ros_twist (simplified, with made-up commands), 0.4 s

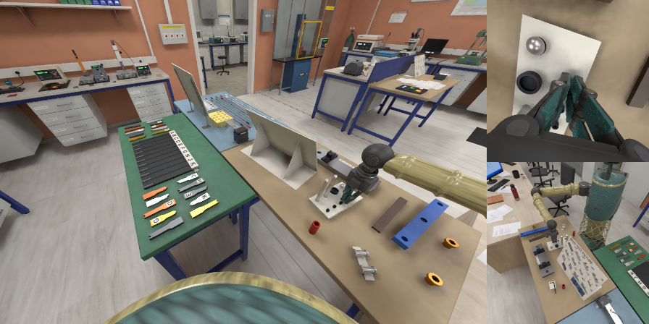R 685 -267 39, 0 0 -100, -69 -72 0, 7. Base. Camera 130 26 618, 72 24 -65, 32 -95 0

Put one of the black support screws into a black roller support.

twist: {linear: {x: 0.042, y: -0.018, z: 0.141}, angular: {x: 0.00, y: -0.01, z: -0.30}}
gripper: {position: 0.000}
cmd_vel: {linear: {x: 0.000, y: 0.000}, angular: {z: 0.000}}
